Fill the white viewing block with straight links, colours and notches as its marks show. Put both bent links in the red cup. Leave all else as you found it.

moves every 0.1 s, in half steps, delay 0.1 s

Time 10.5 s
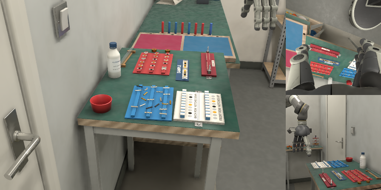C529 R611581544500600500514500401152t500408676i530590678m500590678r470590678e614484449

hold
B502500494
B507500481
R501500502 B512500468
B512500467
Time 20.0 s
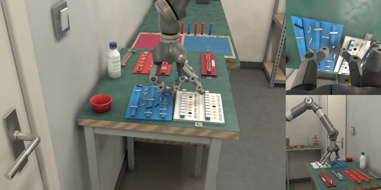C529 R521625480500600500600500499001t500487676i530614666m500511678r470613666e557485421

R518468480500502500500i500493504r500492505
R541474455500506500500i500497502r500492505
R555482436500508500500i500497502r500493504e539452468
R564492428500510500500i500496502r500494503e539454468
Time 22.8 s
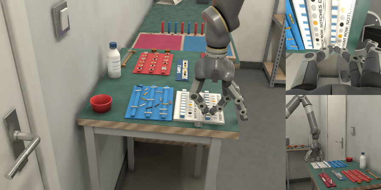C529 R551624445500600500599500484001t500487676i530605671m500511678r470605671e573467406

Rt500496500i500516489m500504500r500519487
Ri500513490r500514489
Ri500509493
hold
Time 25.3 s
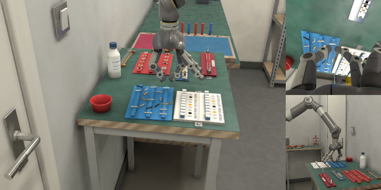C529 R522620493500600500600500504009t500483676i530623658m500515678r470618663e559485428

R500522500r500503497
R500526500
R500522500r500505496
R500516500r500506495
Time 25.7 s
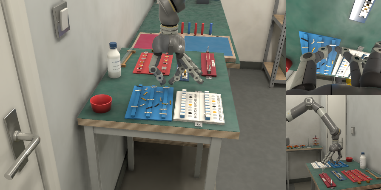C529 R522624493500600500600500503009t500483676i530623658m500515678r470615665e557488430

R500512500
Rr500505496
Rr500505496
Rr500505496
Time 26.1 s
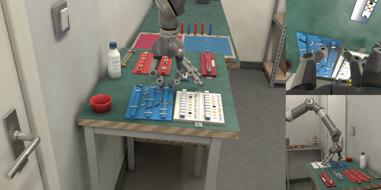C529 R522626493500600500600500503009t500483676i530623658m500515678r470619662e557489430

Rr500504496
Rt500501500m500499500
Rt500505500m500495500
hold
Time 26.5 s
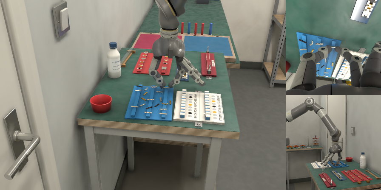C529 R522626493500600500600500503008t500483676i530623658m500514678r470621660e557489430

Rt500505500m500495500
Rt500505500m500495500
Rt500501500m500498499
Rt500503498i500499501m500493496r500502498
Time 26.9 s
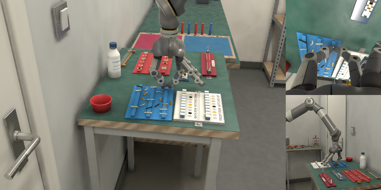C529 R522626493500600500600500503000t500487676i530623658m500511679r470620661e557489430

Rt500504498i500494505m500492496r500498502
Ri500492507r500495504
Ri500492507r500495504
R499490498i500493505r500495504
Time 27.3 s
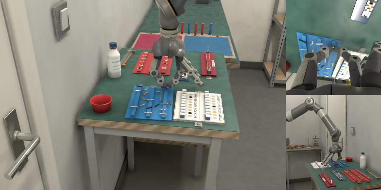C529 R522626493500600500600500503001t500486676i530617663m500510678r470616664e557489430

R500474496r500496503
R505466474500504500500
R516472444500508500500
R521482421500512500500
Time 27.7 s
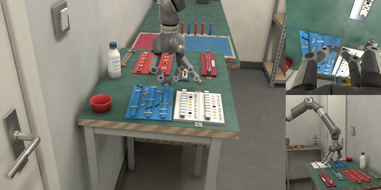C529 R523621489500600500600500501001t500486676i530607671m500510678r470612668e559483424

R522494406500512500500
R523500401499512498500
R525500400499512498500
R522500406499512498500
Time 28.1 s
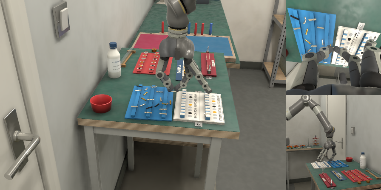C529 R528619468500600500600500492001t500486676i530606671m500510678r470612668e564476411

R521502414499510498500
R516508433500508500500
R511512455500506500500i500504497r500499501
R506510478
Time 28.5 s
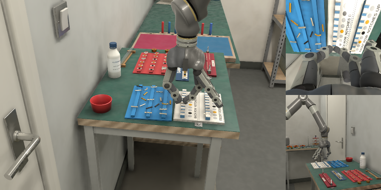C529 R532620451499600500599501485001t500486676i530606671m500510678r470612668e567473401

R500504493
hold
hold
R500510496e497502506
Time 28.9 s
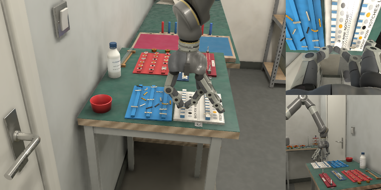C529 R532621449500600500599500484001t500486676i530605672m500510678r470610669e567473401

R498518492e492508507
R496516493
R498508497
hold
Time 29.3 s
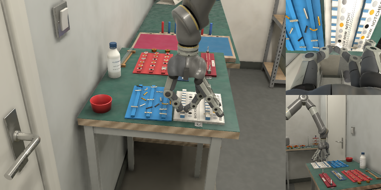C529 R532624448500600500599500484001t500486676i530605672m500510678r470609669e565474402

hold
R500500500
hold
Rt500505498
Rt500503498i500509493m500496498r500505496
Rt500499499i500516488m500500499r500509493
Rt500497500i500514489m500504500
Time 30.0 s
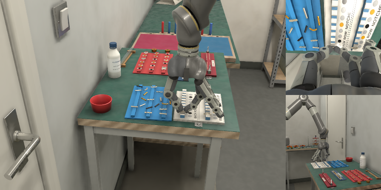C529 R532624448500600500599500484001t500486676i530607671m500510678r470610669e565474402

Rt500497500i500511492r500508494
hold
Rr500505496
Ri500505496r500505496
